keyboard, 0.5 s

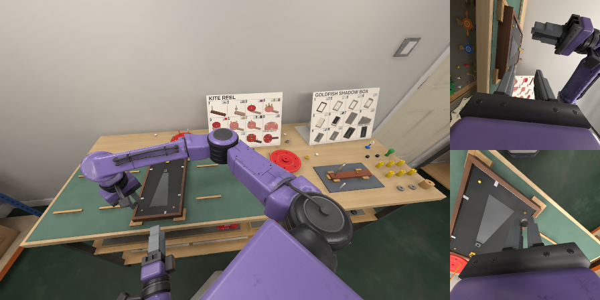R -330 522 251, 1 100 -1, -60 0 -80, 15. L -217 533 152, -31 8 95, -3 -100 8, 40. Base. Head -43 45. Camera 623, 0 71 71, 100 0 0

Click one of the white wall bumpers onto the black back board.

R> f8 x15
